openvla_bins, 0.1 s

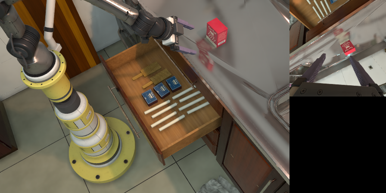R 163 -197 1030, 70 7 71, -5 -99 15, 80. Camera 1268, -15 -51 -85

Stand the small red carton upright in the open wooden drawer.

137 116 139 108 127 105 255
